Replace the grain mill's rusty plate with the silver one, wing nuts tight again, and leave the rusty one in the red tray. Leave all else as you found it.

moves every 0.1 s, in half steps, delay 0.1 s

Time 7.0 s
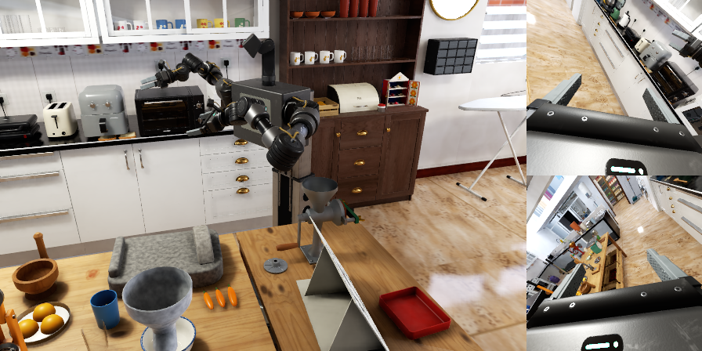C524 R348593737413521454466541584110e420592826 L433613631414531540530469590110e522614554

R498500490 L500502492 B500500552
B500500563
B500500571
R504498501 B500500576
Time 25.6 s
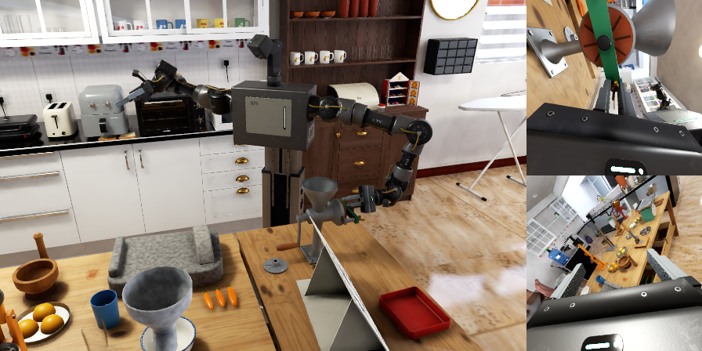C524 R354593651446521419429541558110e374592765 L580686599404500473494402521014e659622632

L503500503603500529500
L503500503567500518500
L504500501529500507500
hold
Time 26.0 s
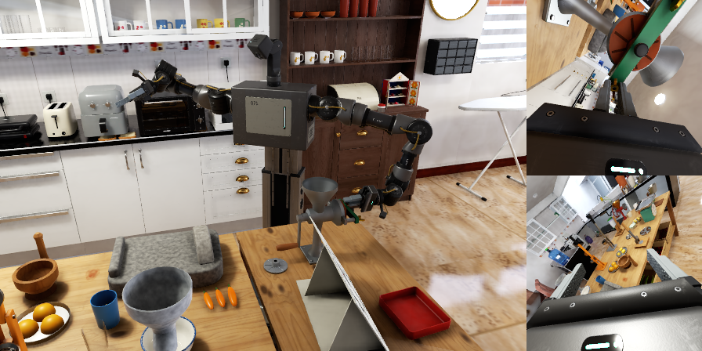C524 R354593651446521419429541558110e374592765 L581686600404500473509407465014e660622633

L501498501
hold
hold
L514502505
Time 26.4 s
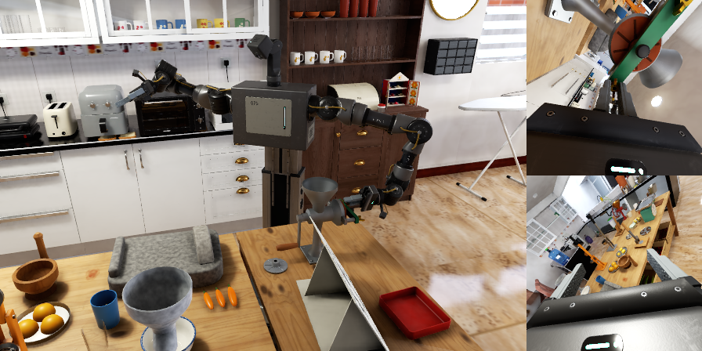C524 R354593651446521419429541558110e374592765 L581686600404501473510408463014e660622633

L526504510500500494500
L523514516501504484500
L512522516501506472500
L502530518503508464500
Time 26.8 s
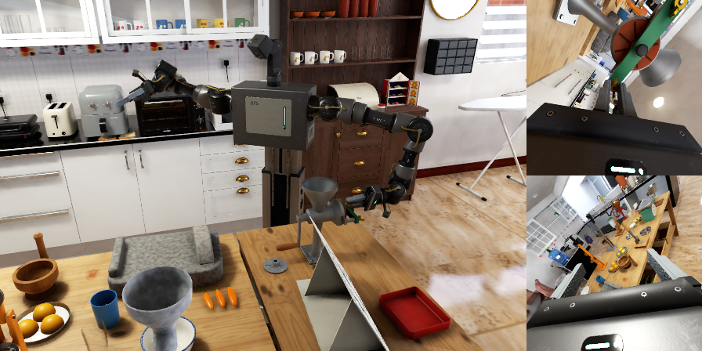C524 R354593651446521419429541558110e374592765 L585687601404505474505407463014e661619634

L499530518502508462500
L499530518502510462500
L502530518504510460500
L502532518504510460500
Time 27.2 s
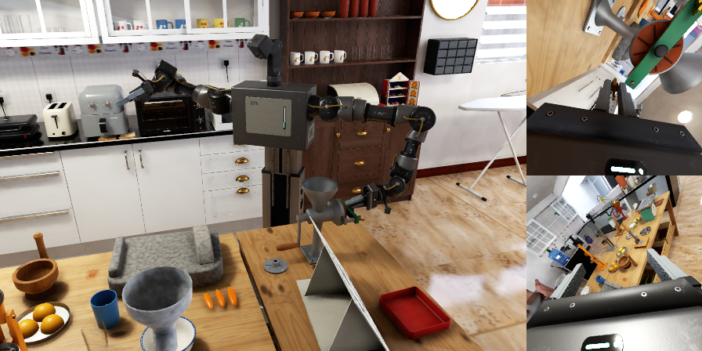C524 R354593651446521419429541558110e374592765 L585693605407529479480410462014e662609637

L505532518504510460500
L505530518502510462500e504480514
L505530518501508460500
L504530517501508460500
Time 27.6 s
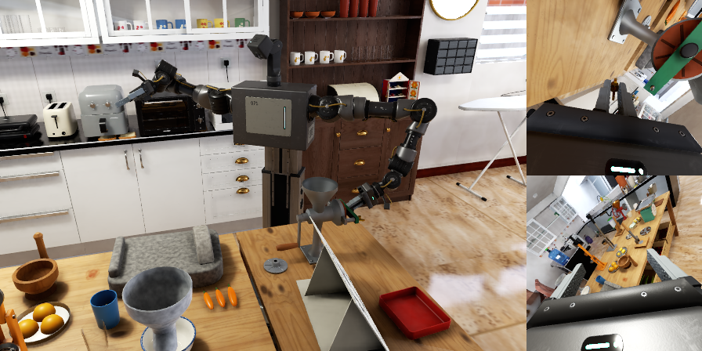C524 R354593651446521419429541558110e374592765 L586700609417554486454419463014e663603639

L504530520504510460500
L505528518504510460500
L505528518504508460500
L506528517502508462500
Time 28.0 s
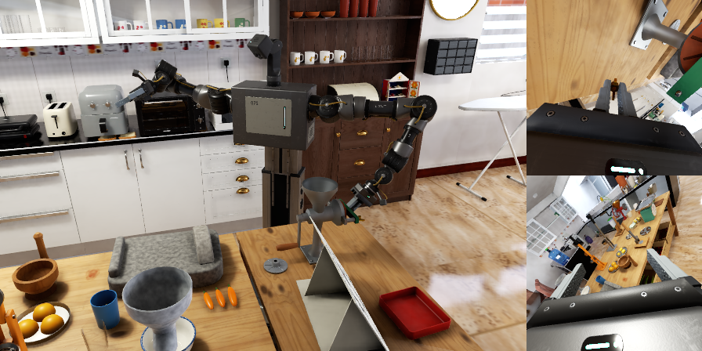C524 R354593651446521419429541558110e374592765 L587706612434575491432436466014e663602640

L506526517502508462500
L506526517502510462500
L508526518502510462500
L508526518502508462500
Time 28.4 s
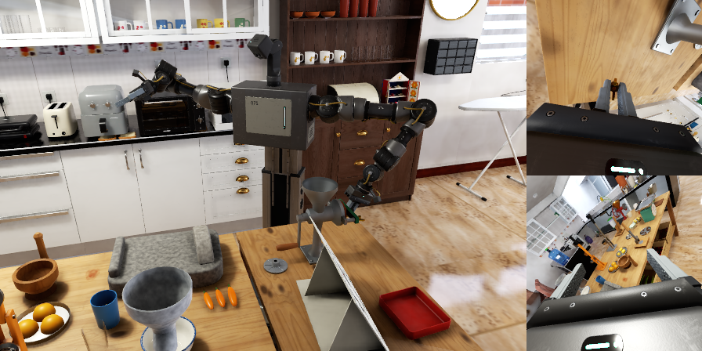C524 R354593651446521419429541558110e374592765 L588712616459591496413460470014e661609635

L508526518504508460500
L506524517504508460500
L508526515502508462500
L506530511503508467500
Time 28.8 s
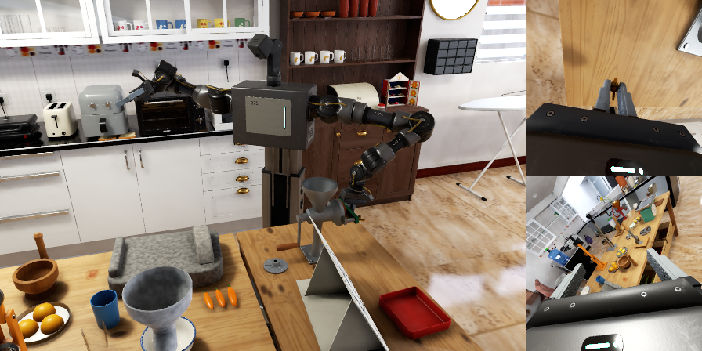C524 R354593651446521419429541558110e374592765 L590717620485599499404485475014e655623624

L503536508502506474500
L502546507501502484500
L503550506501500493500
L502536504
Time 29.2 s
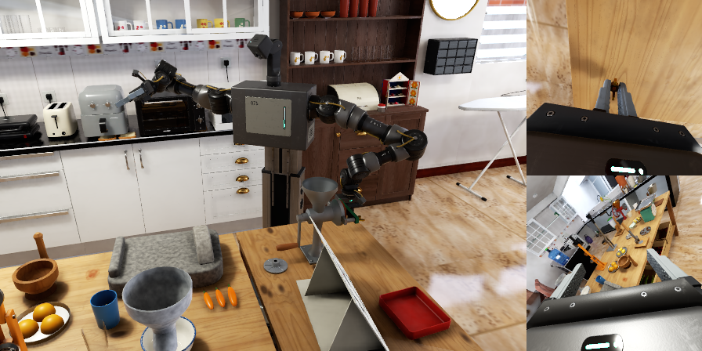C524 R354593651446521419429541558110e374592765 L591725621500600499402499478014e649635618

hold
hold
L500498500
hold
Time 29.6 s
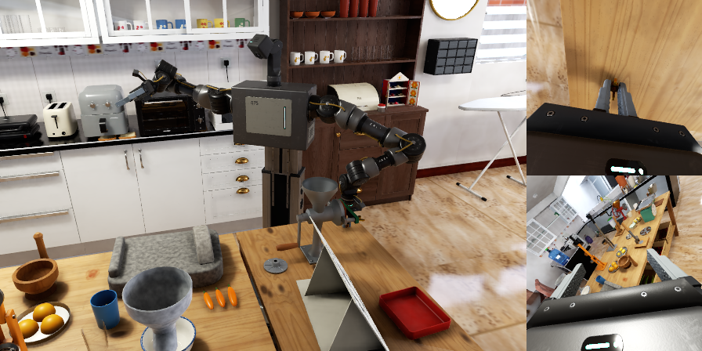C524 R354593651446521419429541558110e374592765 L591728621500600500402500478014e648636618

L500504500
L499514499
L497516497500502500500
L497510497
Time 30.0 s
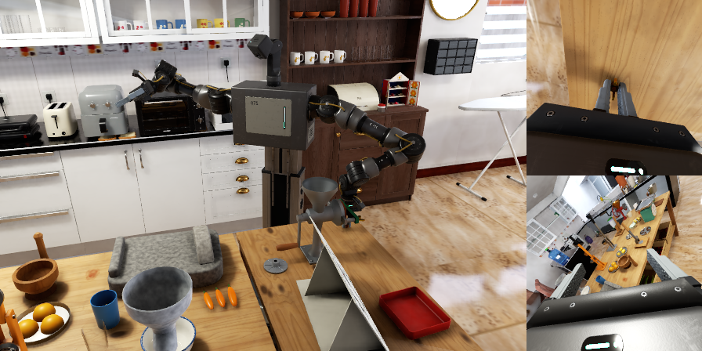C524 R354593651446521419429541558110e374592765 L591729621500600500402500478014e648636618

L500504500500500500520
hold
hold
hold
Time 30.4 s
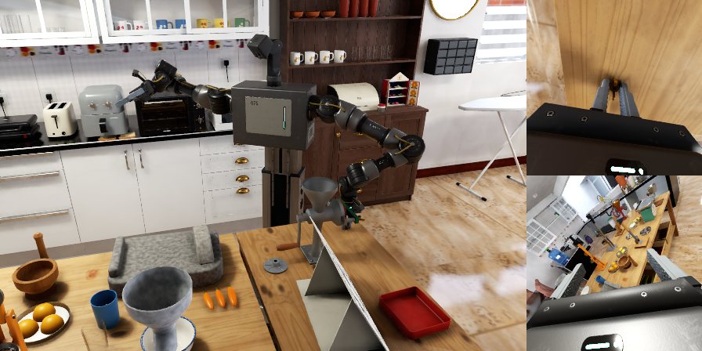C524 R354593651446521419429541558110e374592765 L591730621500600500402500479026e648637618

hold
hold
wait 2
L500470500
L504444498500500503500
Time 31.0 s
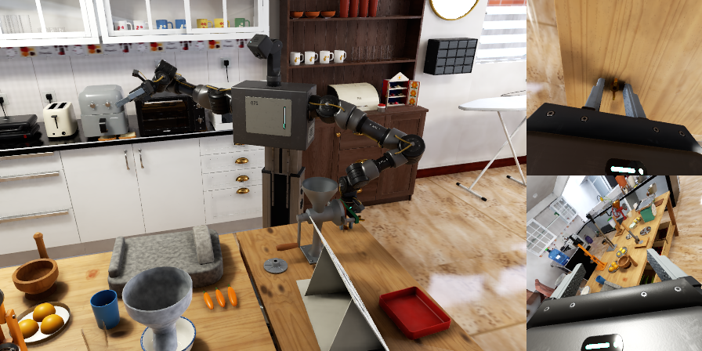C524 R354593651446521419429541558110e374592765 L591729621500600500402500479034e648636618

L512438492498500511500
L522450490495500520500
L531460487493498529500
L537466483492498536500
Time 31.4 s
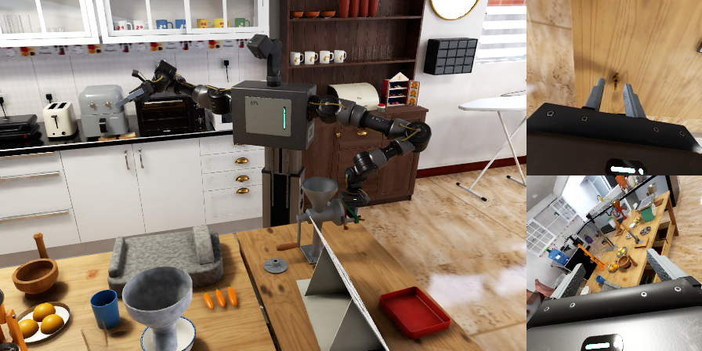C524 R354594651446521419429541558110e374592765 L593719620491600498403491479034e654626623

L541468475489498539500
L541466473488500540500
L540466474488500540500
L541466475488500537500e507442546
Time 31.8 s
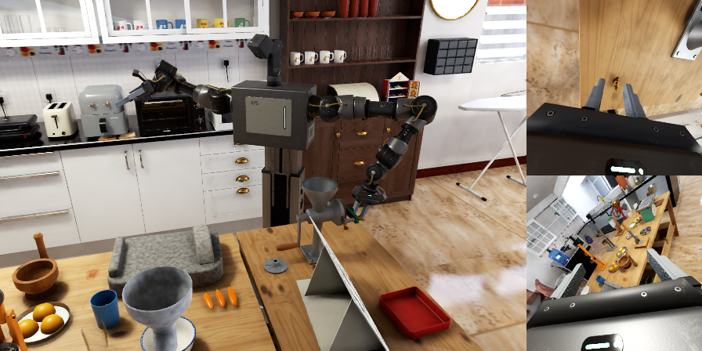C524 R354593651446521419429541558110e374592765 L602712615462592491410461480034e663598640

L543466477488498537500e505456539
L541466475489498539500
L534468474490498537500
L527466468490498537500
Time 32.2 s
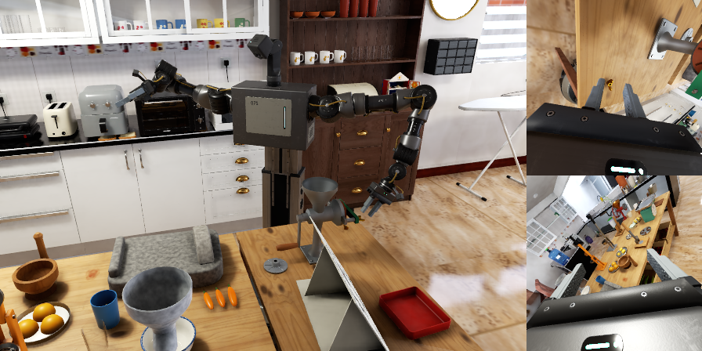C524 R354593652446521419429541558110e374592765 L610705610440579485423438482034e664592646

L515468462490498537500
L506470457489500539500
L498472452489500536500
L490472445489498536503
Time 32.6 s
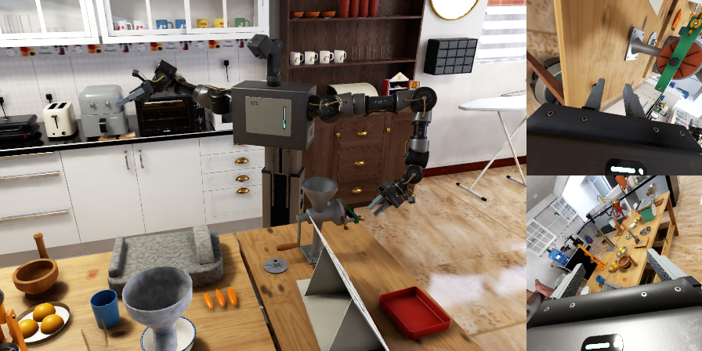C524 R354593651446521419429541558110e374592765 L612699603424562480440421486034e664594646

L479474440490498537500
L471474433490498537504
L467476429490498537500
L464476427490498537500
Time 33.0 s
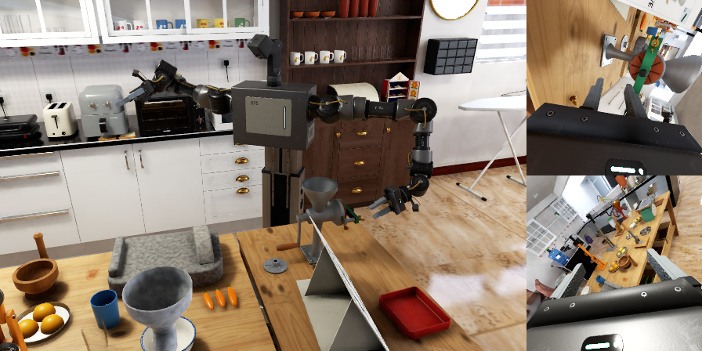C524 R354593651446521419429541558110e374592765 L607693588410536476465407492038e663607639

L463476428490498537500
L462474425490498537500
L463474428490498537500
L464476432489498536503
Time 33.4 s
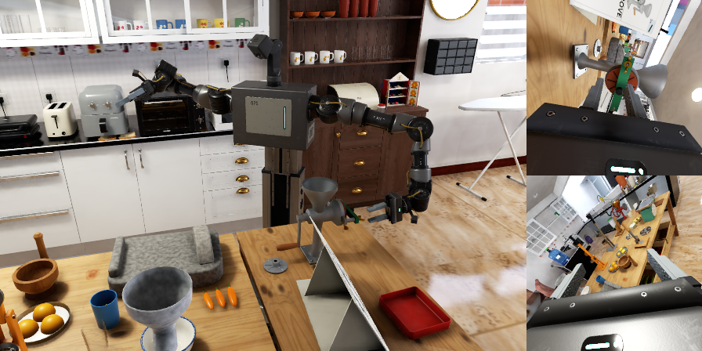C524 R354593651446521419429541558110e374592765 L600688575404514474486401497038e659620630

L475484459493498523500
hold
L501496499500498503500
hold
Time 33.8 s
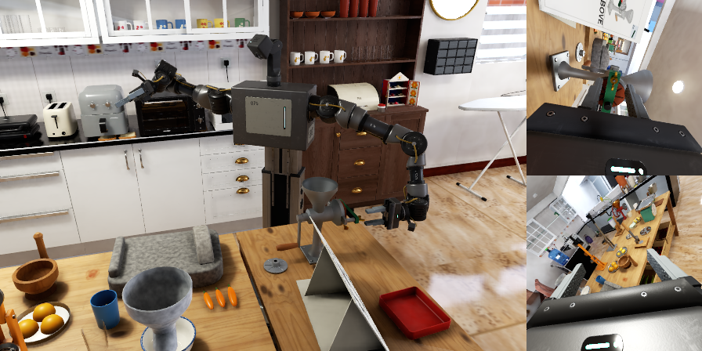C524 R354593651446521419429541558110e374592765 L596686568404501474499400501041e653633624

L500500500
hold
hold
hold
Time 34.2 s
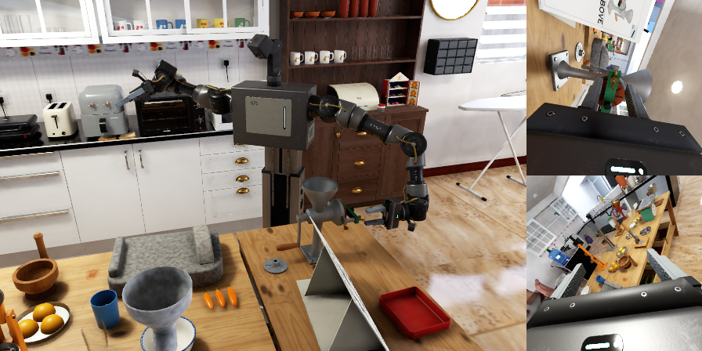C524 R354593651446521419429541558110e374592765 L596686568404500473500400500041e653634624

hold
L483500495
L467502489
L460500488e501494496
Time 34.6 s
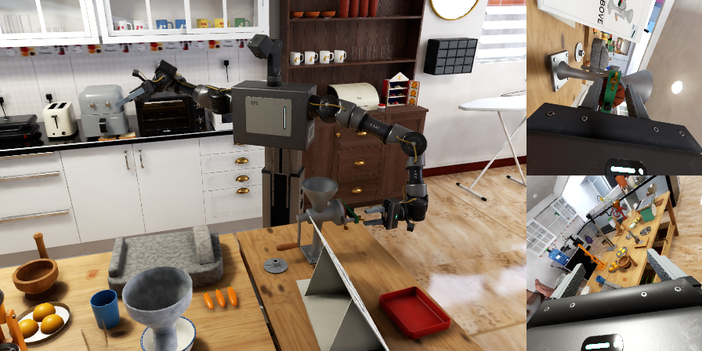C524 R354593651446521419429541558110e374592765 L593686567404500473500400501041e653633623

L468500490e501494499
L480500495e500496497
Le501498501
hold
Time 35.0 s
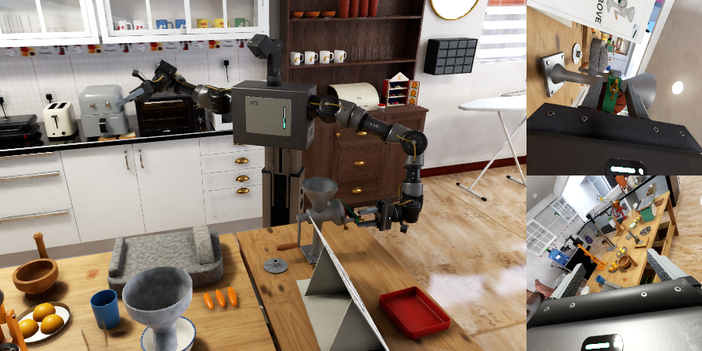C524 R354593651446521419429541558110e374592765 L588686566404500473500400500041e653632623

L503498500500500500460
hold
L500500500
hold
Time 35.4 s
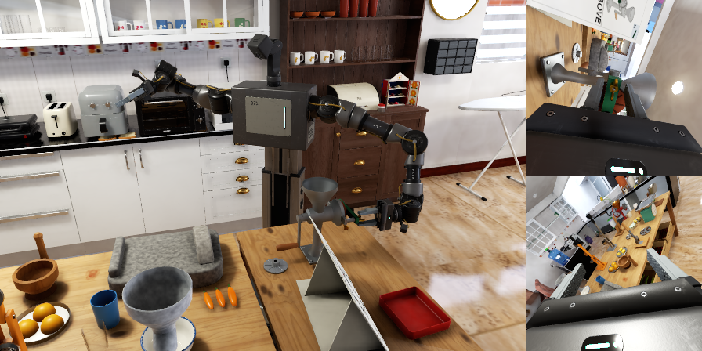C524 R354593651446521419429541558110e374592765 L589686566404500473500400500022e653632624

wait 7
L500502500
hold
hold
L500502500543500512500
L500502500588500525500
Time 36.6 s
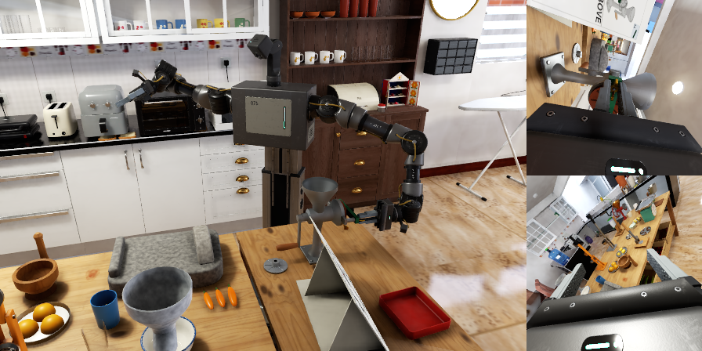C524 R354593651446521419429541558110e374592765 L589686566404500473501400499014e653632624

L500502500611500533500
L500502500605500530526
L500500500570500521500
L500500500530500508500
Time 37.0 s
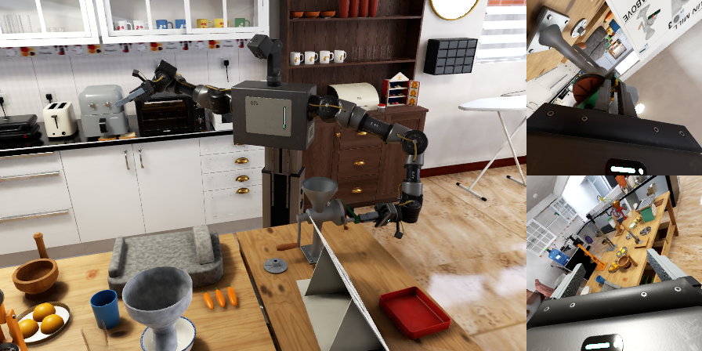C524 R354593651446521419429541558110e374592765 L589686566404500473517422440014e654633625

hold
hold
L500500500
L500502500
L503512500
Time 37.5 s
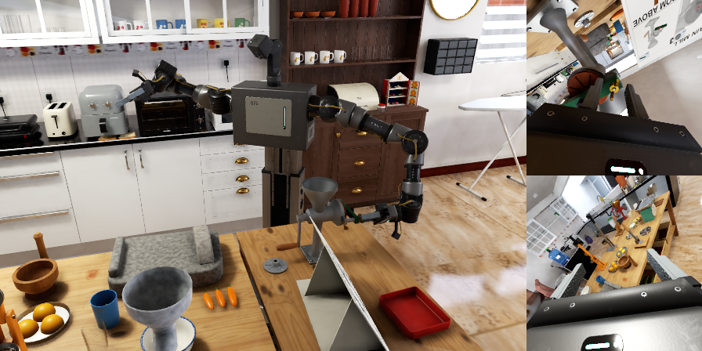C524 R354593651446521419429541558110e374592765 L589686566404500473520431430040e654633625

L506524497
L505532494494500497500
L503532494489500498500
L497534506487500496500
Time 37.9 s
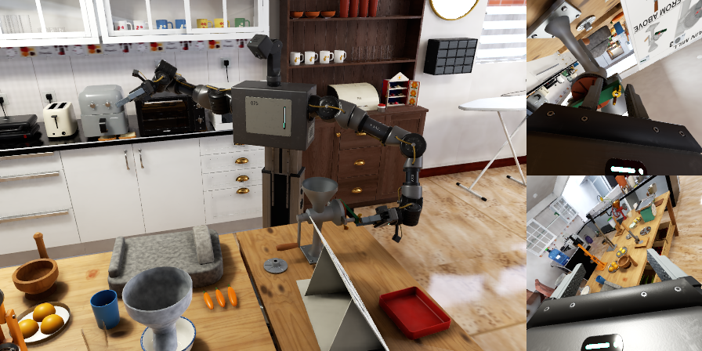C524 R354593651446521419429541558110e374592765 L589691565404500473519429432040e651639625

L494532519487500496500
L493524526486500495500e494510497
L493510529486500495500
L490488534486500495500
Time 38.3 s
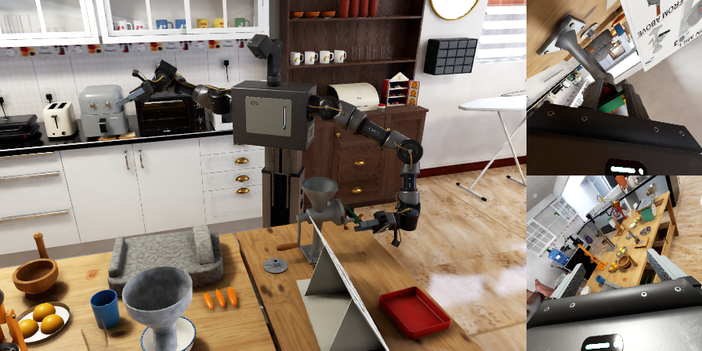C524 R354593651446521419429541558110e374592765 L588696569404500473517423439040e650642624

L489472542486500495500
L492466533487500496500
L497468516486502498500
L501468493484502497500
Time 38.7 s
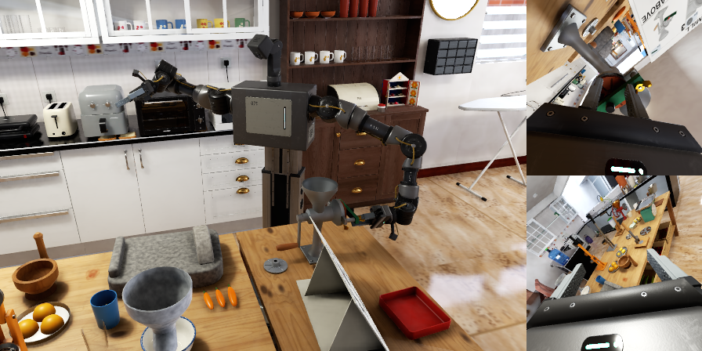C524 R354593651446521419429541558110e374592765 L587692575404500473515418446040e653634626

L506468478486500495500
L508478470486500495500
L510492466484500497500
L512510457486500498500
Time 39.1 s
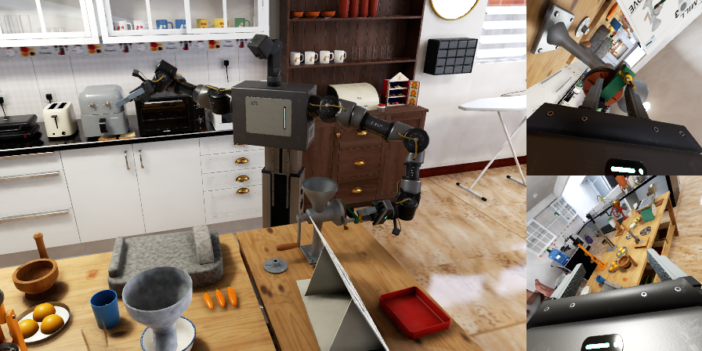C524 R354593651446521419429541558110e374592765 L588687571404500474512411455040e654631625

L515524451487500496500
L511532461487500496500
L505534480487500496500
L500536500487498496500
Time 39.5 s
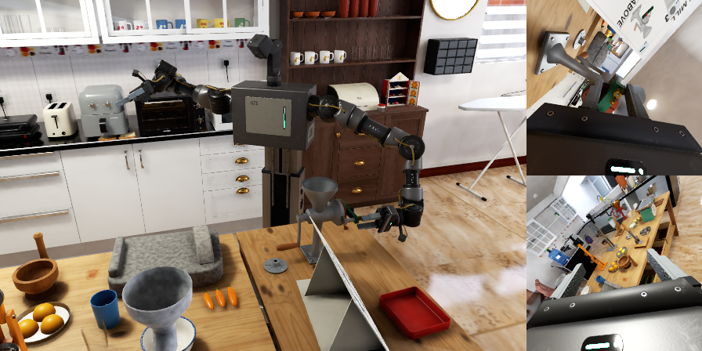C524 R354593651446521419429541558110e374592765 L590691563403499474510407464040e649641623

L496534513487498496500
L493526526487500496500
L492512533487500496500
L489496539487500496500
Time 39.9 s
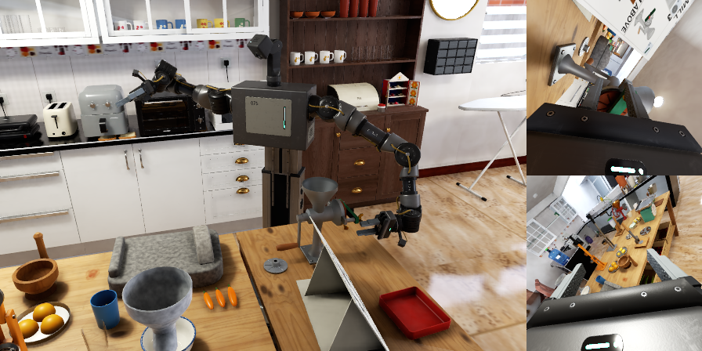C524 R354593651446521419429541558110e374592765 L589697566404499474508404473040e648644623

L489484542486500495500
L490476534486500495500
L497468516486500495500
L501466499486502495500
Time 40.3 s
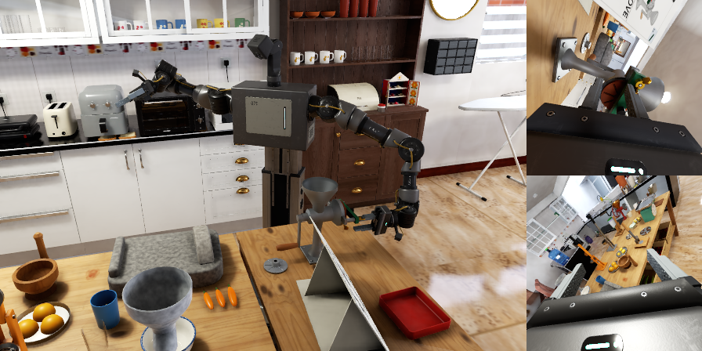C524 R354593651446521419429541558110e374592765 L588694573404500473505402483040e652636625

L505466486486502495500
L508474470486500498500
L512486460486500498500
L513498453487500496500
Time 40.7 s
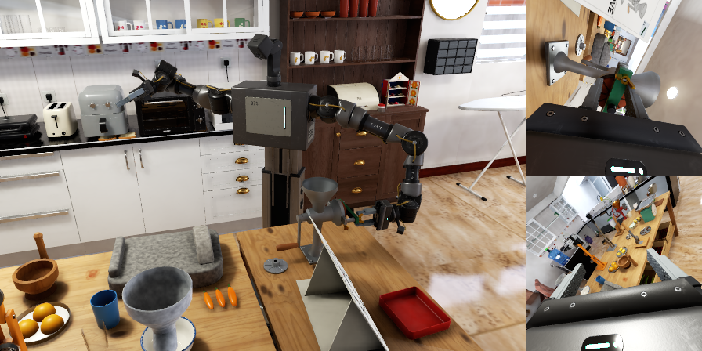C524 R354593651446521419429541558110e374592765 L589688569404500474502400492040e653634624

L515508451486500495500
L510522463487500496500
L506534481487498496500
L501536496487498496500
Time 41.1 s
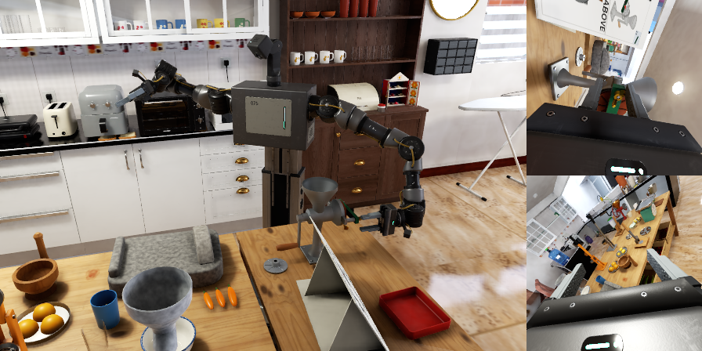C524 R354593651446521419429541558110e374592765 L591690561403500474499400502040e648642621

L499534507487500496500e488534508
L493526523487500496500
L489520539487500496500
L488506543486500495500
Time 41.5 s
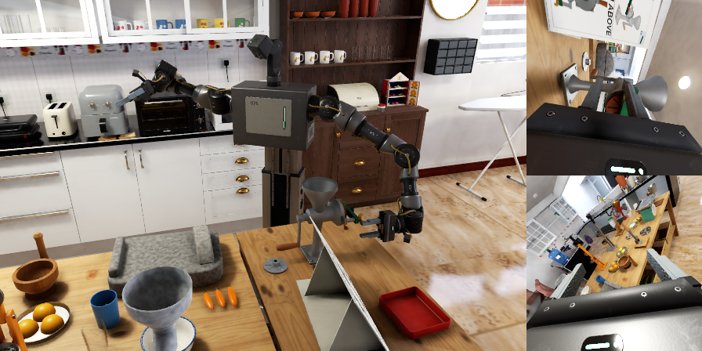C524 R354593651446521419429541558110e374592765 L591696563403500474498401511040e647646623

L489496539486500495500
L494478527486500495500
L495468517487500496500
L500462503486500495500
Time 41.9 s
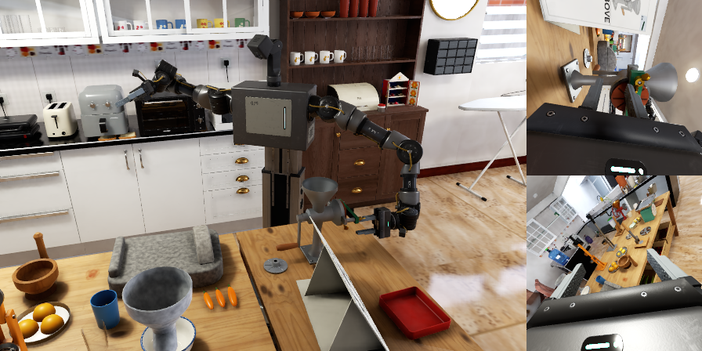C524 R354593651446521419429541558110e374592765 L589695570404500474494402520040e650640624

L502466491484502497500
L509470473484502497500
L513474455486500498500
L515484451487498496500
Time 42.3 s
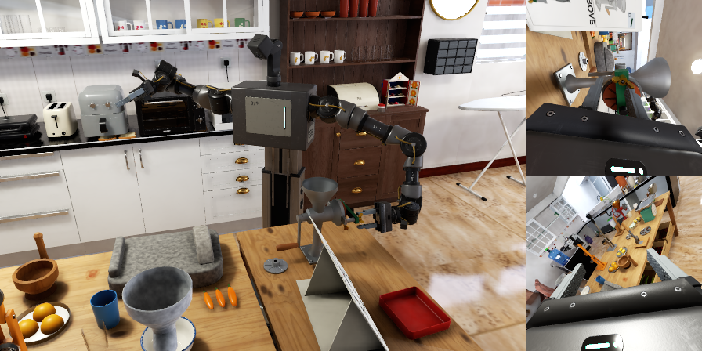C524 R354593651446521419429541558110e374592765 L589689568403500474492405530040e652635624

L512498457487500496500
L508518467487500496500
L506532476487500496500
L502534489487498496500
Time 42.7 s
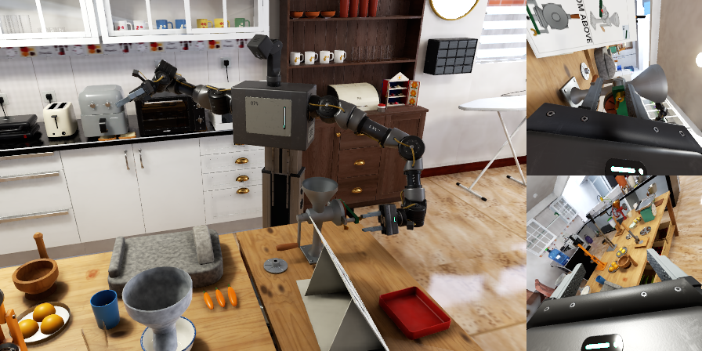C524 R354593651446521419429541558110e374592765 L592689559403500474489409540040e648642621

L500532503487498496500
L495530523487498496500e499516513
L489530539486500495500e509502519
L489516542486500495500
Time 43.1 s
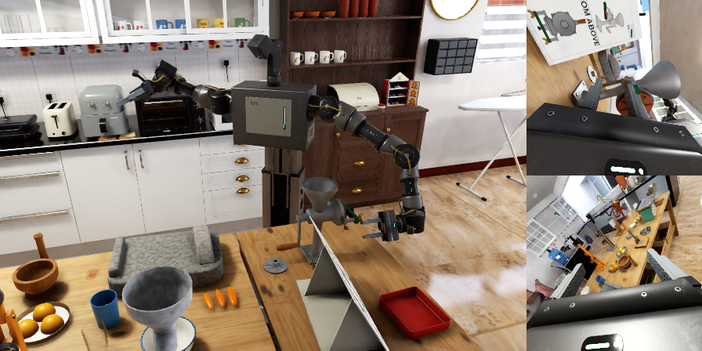C524 R354593651446521419429541558110e374592765 L591695561404500473487413548040e647646623

L490500534486500495500
L493480526487500496500
L494470522487502496500
L499464510486502495500
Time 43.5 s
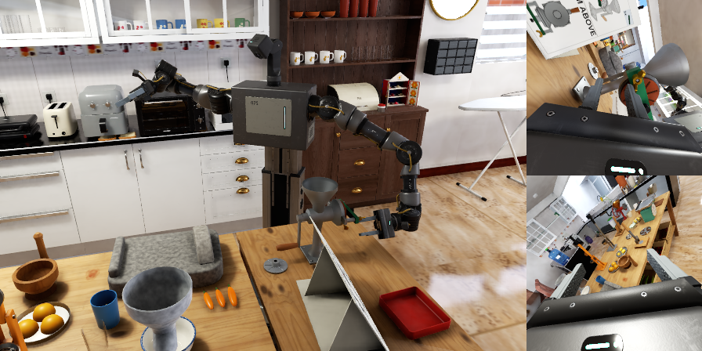C524 R354593651446521419429541558110e374592765 L590695567404500473485418556039e650642624

L501464496486500495500
L509460476484500497500
L512462460486500498500
L512476457487500496500
